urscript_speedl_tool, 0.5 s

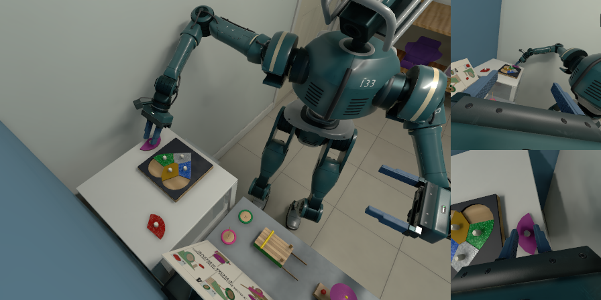R -259 705 589, -35 83 -44, -77 1 63, 32. L 354 464 254, -83 7 55, 55 -4 83, 110. Base. Camera 1619, 3 79 61, 100 -3 0

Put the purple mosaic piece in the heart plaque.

speedl(in_tool([-0.003, 0.000, 0.013, 0.00, 0.00, 0.00]), a=5) # right
rq_move(182) # right
speedl(in_tool([0.000, 0.000, 0.000, 0.00, 0.00, 0.00]), a=5) # left
rq_move(0) # left
set_base([0.000, 0.000, 0.000])
